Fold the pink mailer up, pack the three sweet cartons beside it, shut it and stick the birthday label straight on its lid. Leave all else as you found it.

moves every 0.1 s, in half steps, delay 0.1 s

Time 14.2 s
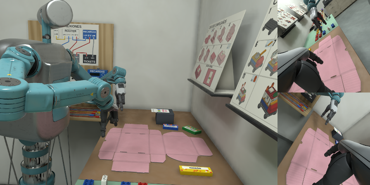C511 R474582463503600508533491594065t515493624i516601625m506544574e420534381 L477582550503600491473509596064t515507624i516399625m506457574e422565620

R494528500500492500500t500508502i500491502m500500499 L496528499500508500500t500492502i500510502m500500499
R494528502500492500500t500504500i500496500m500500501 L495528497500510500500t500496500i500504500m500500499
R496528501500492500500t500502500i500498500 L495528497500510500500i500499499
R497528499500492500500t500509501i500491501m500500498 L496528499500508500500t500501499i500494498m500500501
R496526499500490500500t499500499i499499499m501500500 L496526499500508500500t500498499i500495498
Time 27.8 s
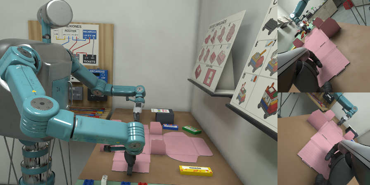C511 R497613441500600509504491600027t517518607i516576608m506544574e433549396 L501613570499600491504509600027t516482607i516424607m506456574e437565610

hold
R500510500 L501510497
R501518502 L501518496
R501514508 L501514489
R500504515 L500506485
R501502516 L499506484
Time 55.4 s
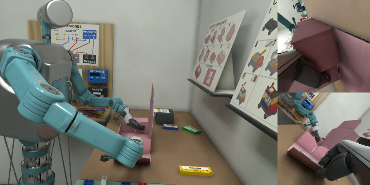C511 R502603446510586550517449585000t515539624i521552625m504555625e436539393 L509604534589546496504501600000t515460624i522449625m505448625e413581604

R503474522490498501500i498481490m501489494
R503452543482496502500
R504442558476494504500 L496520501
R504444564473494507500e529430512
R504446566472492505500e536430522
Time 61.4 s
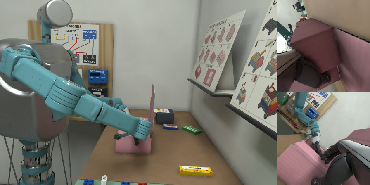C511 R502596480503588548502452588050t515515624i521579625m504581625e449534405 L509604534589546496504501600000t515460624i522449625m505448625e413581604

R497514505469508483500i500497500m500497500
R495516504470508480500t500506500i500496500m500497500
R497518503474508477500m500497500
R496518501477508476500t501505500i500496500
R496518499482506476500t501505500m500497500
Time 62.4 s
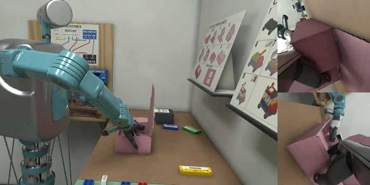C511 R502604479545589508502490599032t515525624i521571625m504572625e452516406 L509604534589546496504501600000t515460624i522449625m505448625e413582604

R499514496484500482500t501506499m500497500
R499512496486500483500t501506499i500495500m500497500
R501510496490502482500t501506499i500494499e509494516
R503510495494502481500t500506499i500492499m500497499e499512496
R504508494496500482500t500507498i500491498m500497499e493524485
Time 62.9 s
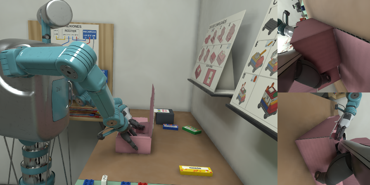C511 R501606478560580499502499600024t515531623i521570625m504568625e455512410 L509604534589546496504501600000t515460624i522449625m505448625e413582604

R506508494498500482500t501507498i500491498m500497499e489530480
R506508494500502485500t501508498i500489498m500497499e491526484
Rt501508498e496516493
Rt501509498i499489498m500497500
Rt501510497i499488497m500496499
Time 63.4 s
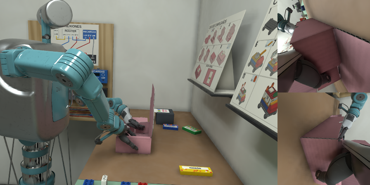C511 R502606477567574499502499600019t515533623i521568625m504566624e454517407 L509604534589546496504501600000t515460624i522449625m505448625e413582604

Rt502512497i499487497m500496499
Rt502513497i500486497m500496499
Rt502514496i500486496m500495499
Rt503515495i499485496m500494499
Rt503516494i499484495m500494498
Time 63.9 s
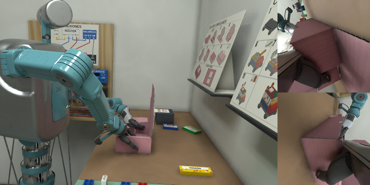C511 R502606477567574499502499600016t515534623i521566625m504564624e454517407 L509604534589546496504501600000t515460624i522449625m505448625e413582604

R508504498499500498500t503517494i499483495m500494498
R508512498499500492500t503518494i499483495m501493498
R506518498498500488500t504519493i499483494e490538489
R503524497500500485500t505521492i499483494
R503528497500500485500t505522492m500494498
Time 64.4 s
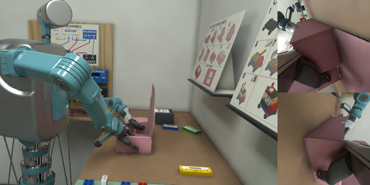C511 R502607477573569499502499600011t514535623i521561624m505561624e452522405 L509604534589546496504501600000t515460624i522449625m505448625e413581604

R503530497499500490500t504523491
Rt504524490i499486495m500495498
Rt504524490i499486495m500495498
Rt505525489
Ri499486494
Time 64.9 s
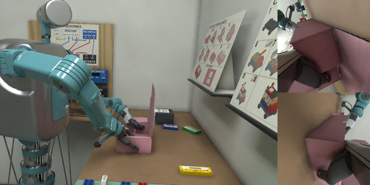C511 R502607477572569496505501600007t513537622i521558624m504559623e453521406 L509604534589546496504501600000t515460624i522449625m505448625e413582604

hold
hold
R504512499e483534480
R504498499e479530473
R504496499e480528477
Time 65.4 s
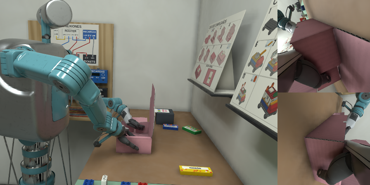C511 R502607477572569496504501600007t514537622i521559624m504559624e452522405 L509604534589546496504501600000t515460624i522449625m505448625e413582604

hold
hold
R503502501
R503510501
R502518499e485536486
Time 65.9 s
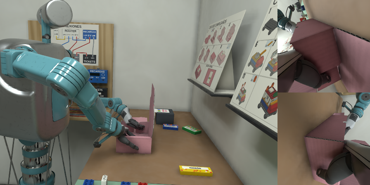C511 R502607477574567496504501600007t515537622i521558624m504559624e451523404 L509604534589545496504501600000t515460624i522448625m505448625e413582604

R502526499e482544485
R502532499e483548487
Re484546488
Ri500488495m500496498
R502530499
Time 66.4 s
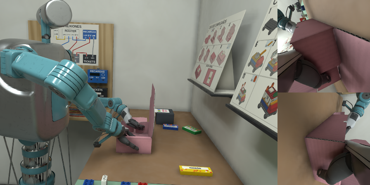C511 R502607477573568495505501600004t513538622i521556623m504557623e450525404 L509604534589546496504501600000t515460624i522448625m505448625e413582604

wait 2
R502530499t505521491i499490496m500498499
R502532499t504518493i499493497m500499499
R502534499t504516494i499494497m500500499
Rt504514495i500495498
Rt504513495i500496498m500501500
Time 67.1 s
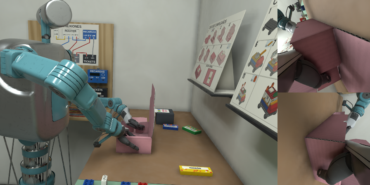C511 R502607477573568495505502600005t513537622i520556623m504558623e451525404 L509604534589546497504501600000t515460624i522448625m505448625e413582604

Rt504512496i500497499
hold
Rt504512496
Rt504511496i500498499
Rt504511497m500501501
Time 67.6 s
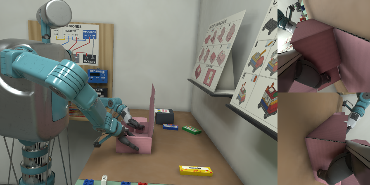C511 R502608477573568495505502600006t513536622i521556623m504559623e451525404 L509604534589546497504501600000t515460624i522448625m505448625e413582604

R503530497t504515495i500496498m500499500
R503514497t505523490i500490496m500496499
R501498497t505525489i499489496e476528476
R502494499t505526489i499487495m500494498e476530476
Ri499486494
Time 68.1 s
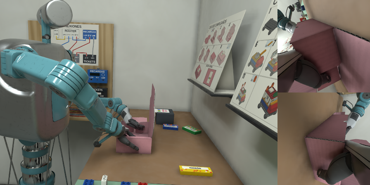C511 R502607477573568495505502600005t514538622i521557623m504558623e449525403 L509604534589546496504501600000t515460624i522448625m505448625e412582604

Ri499485494m500493498
R504500501t504526488
R504508501
R504516501t503527488m501494497
R504524499
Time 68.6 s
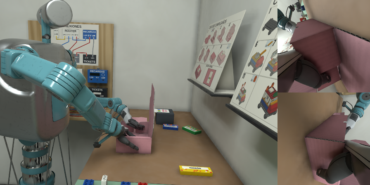C511 R502607477574567496505501600004t514537623i519556623m504557624e449527402 L509604534589545496504501600000t515460624i522448626m505448625e413582604

R504530499
hold
hold
hold
R504530499t505524490i501489495m500496498
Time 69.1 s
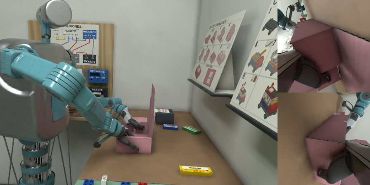C511 R502607477573568496505501600004t513537623i519555623m505556623e449527403 L509604534589546496504501600000t515460624i522448626m505448625e413582604

Rt505521492i501491497m500497499
R504532499t505519493i501492497m500498499
R504534499t504518493i501493497
Rt504517494i501494498
Rt504516495m500499500
Ri500495498
Rt504515495
hold
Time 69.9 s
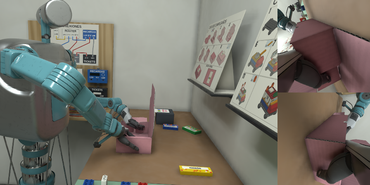C511 R502608477573569496505501600005t513536623i521555623m504556624e449527403 L509604534589546497504501600000t515460624i522448626m505448625e413582604

hold
R503514497t505523490i499490496m500496498
R503498497t506528487i499487494m500495497
R504496499t506529487i499485494m500493497
Rt505528487
R504498501t504528487i500484493
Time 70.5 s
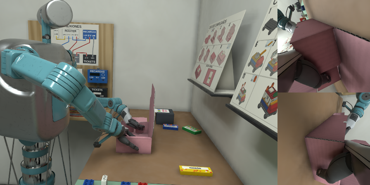C511 R502607477574568496504501600004t514538623i520556624m504557624e449527402 L509604534589546496504501600000t515460624i522448626m505448625e412582604

R504500501
R504508499
R504516499
R502524499
R502530499i496486493
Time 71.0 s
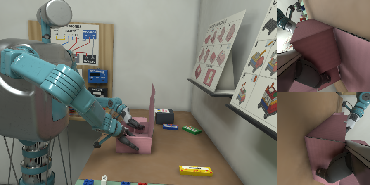C511 R502607477574567496504501600004t515537623i524555624m504556624e448528402 L509604534589546496504501600000t515460624i522448626m505448625e413582604

R501532497
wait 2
Rt505527488i498487495m501495498
R504532499t504524490i498489495m501496498
R504534499t504521491i498491496m500497498
Rt504520493i499492497m500497499
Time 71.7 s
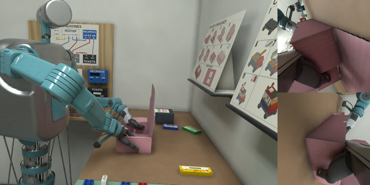C511 R502607477573568496505501600004t514537623i521555624m505556623e449527402 L509604534589546496504501600000t515460624i522448626m505448625e413582604

R503534497t504519493i499493497m500498499
Rt504518494i500494498
Rt504517494
hold
Rm500499500
Rt504516495i499495498
R503530497t504519493i499492497m500497499
R503514497t506528488i499487494m500494497
R505498496t506529487i500486494
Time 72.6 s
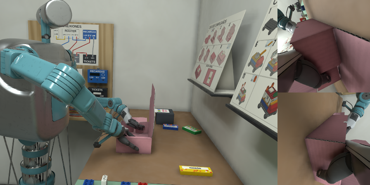C511 R502607477573569496505501600005t513536623i520555624m504556624e449527402 L509604534589546496504501600000t515460624i522448626m505448625e413582604

R506496498t506530486i500484493m500493497
hold
hold
Rt503529486
R502508499e494512496
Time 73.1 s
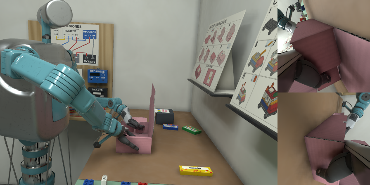C511 R502607477574567496504501600004t516537624i524555624m504556624e448528401 L509604534589546496504501600000t515460624i522448626m505448625e413582604

R502516499
R502524499
R504530499
R503532497
hold
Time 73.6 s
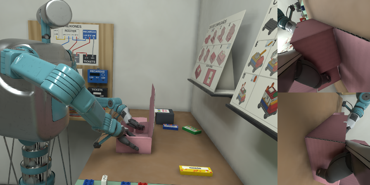C511 R502607477574567496504501600004t515537624i524554624m504556624e449527402 L509604534589546496504501600000t515460624i522448626m505448625e413582604

hold
R503532497t504528487i496487494
Rt504525490i496489495m501495498
R503534497t504522491i497491496m501496498
Rt504521492m501497498
R503534497t504520493i499492497m500497499
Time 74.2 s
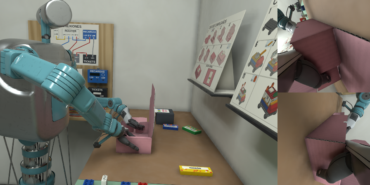C511 R502607477573568496505501600004t513536624i521555624m504556623e449527402 L509604534589546497504501600000t515460624i522448626m505448625e413582604

Rt504519493
Rt504518493i500493497m500497499
Rt504518494
Rt504517494m500498499
Ri500494498
R505530496t505520493i499492497m500497499
R505514496t506529487i499486494m501494497
R505498496t506530486i499485493m501493497
R504496499t506530486i499484493
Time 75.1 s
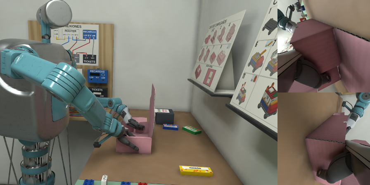C511 R502607477573569496504501600004t513537624i521555624m504556624e449526402 L509604534589546496504501600000t515460624i522448626m505448625e413582604

Rm500492496
Ri499483492
hold
R504508501
R504518499
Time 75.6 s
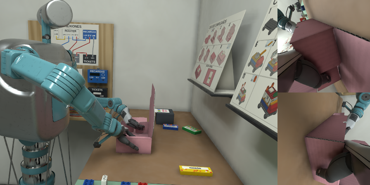C511 R502606477575566497504501600004t516537624i526554624m504556624e448528401 L509604534589546496504501600000t515460624i522448626m505448625e413582604

R501526497
R501532497i493486494
R501532497
R503532497
Ri498485493
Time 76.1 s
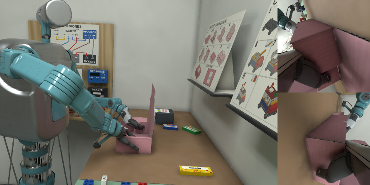C511 R502607477574567496505501600004t514537624i521554624m504555623e449528402 L509604534589546496504501600000t515460624i522448626m505448625e413582604

hold
R506528498
R506522498
R506516498
R506508498
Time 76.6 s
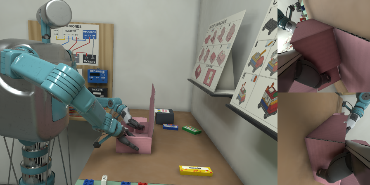C511 R502607477573568496504501600004t513537624i521555624m504555623e449527402 L509604534589546496504501600000t515460624i522448626m505448625e413582604

R506504498t504524491i499488495m500495498
R506502500t501508497i500496498m500498499
Rt499499500i500501500m500500499
Rt499499500m500501500
R504504499t499499500i500502500m500502500
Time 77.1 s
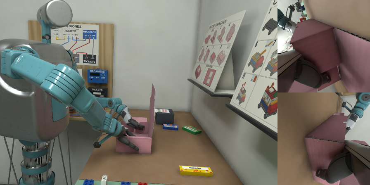C511 R502607477574567497503501600008t514534624i521556624m504557623e448528401 L509604534589546496504501600000t515460624i522448626m505448625e413582604

Ri500501500
hold
Rt499501499
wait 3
Rt499502499i500498499
hold
Rt501500500i500502500m500503501
Rt502503500i500500501m500501501
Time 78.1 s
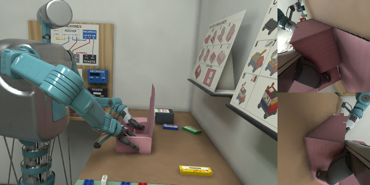C511 R502606477575566497503500600010t513533623i521558624m504558624e448528401 L509604534589546496504501600000t515460624i522448626m505448625e413582604

Rt503508498i500497499m500499500
Rt502512497i500492498m500497499 L500518500501502497500
Rt501509497 L501514502503502501500
Rt501507498i500496499 L503510501501502504500
Rt501505499i500499500m500500501 L502506499502500506500
